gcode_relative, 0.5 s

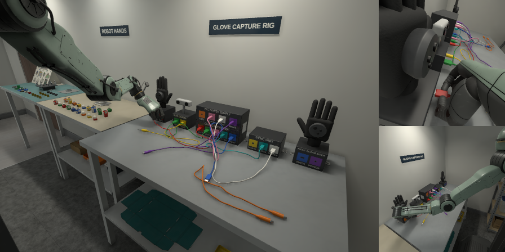R 719 243 29, 36 1 -93, -10 -99 -5, 1, tips 21 42 128, 24 72 130, 8 54 75, -13 52 67. Base. Camera -70 -559 467, 74 53 -40, 59 -81 1

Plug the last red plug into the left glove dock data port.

G91 G1 X6.2 Y1.1 Z0.7 A0.5 B0.1 C-1.7 S0.0
